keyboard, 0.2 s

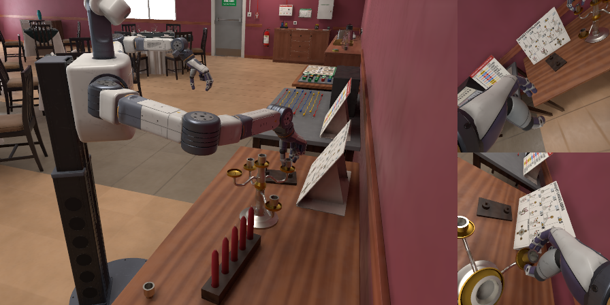R 225 533 1152, 0 100 0, 69 0 72, 36, tips 15 21 124, 24 72 125, 6 72 125, -10 40 66, -21 39 60. L -134 396 1699, 0 100 0, -97 0 24, 55, tips 15 -12 125, 24 -82 125, 6 -82 126, -10 -40 66, -21 -39 59. Base. Camera 769, 1 40 92, 100 -2 0

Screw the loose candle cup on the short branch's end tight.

R> f1 q16
